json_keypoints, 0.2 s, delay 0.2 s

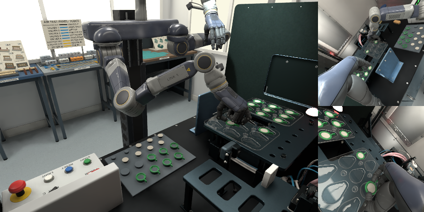R 626 -17 968, -1 0 -100, 92 39 -1, 17, tips 17 24 107, 17 68 108, 6 44 63, -10 42 57, -22 42 51. L 310 211 1175, 0 0 -100, -89 47 0, 96, tips 15 12 123, 21 -106 124, 4 -106 125, -13 -107 122, -28 -104 102. Base. Camera 937 -563 1323, -72 54 -44, 60 80 0
{"right": {"points": [627.0, -16.9, 1088.0, 608.8, -24.4, 968.2, 642.6, -10.0, 967.8], "thumb": [16.9, 24.4, 107.1], "index": [17.4, 67.7, 107.9], "middle": [6.3, 44.4, 62.9], "ring": [-10.3, 42.2, 56.5], "little": [-21.7, 41.5, 51.4]}, "left": {"points": [310.3, 210.8, 1295.0, 258.9, 238.3, 1175.1, 361.6, 184.4, 1174.8], "thumb": [15.0, 12.0, 123.1], "index": [21.1, -105.7, 124.2], "middle": [4.0, -106.2, 125.3], "ring": [-12.5, -106.9, 121.5], "little": [-28.1, -104.4, 102.2]}, "base": [0.0, 0.0, 0.000]}

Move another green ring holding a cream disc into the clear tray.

{"right": {"points": [693.1, 30.1, 1071.7, 682.9, 25.6, 951.8, 702.7, 34.2, 951.7], "thumb": [17.5, 31.2, 104.2], "index": [18.5, 60.6, 104.9], "middle": [6.3, 44.5, 62.9], "ring": [-10.0, 42.0, 56.7], "little": [-21.3, 41.5, 51.2]}, "left": {"points": [310.3, 211.7, 1294.9, 258.9, 239.1, 1175.0, 361.6, 185.1, 1174.7]}, "base": [-0.1, -0.3, 0.000]}
